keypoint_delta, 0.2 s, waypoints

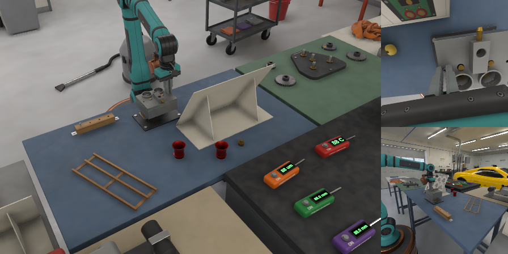R -105 902 1403, 0 100 0, -79 0 -62, 8. Base. Camera 1030, 0 62 78, 100 0 0

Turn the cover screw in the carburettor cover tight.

R499500499504500513499500490 B500500500
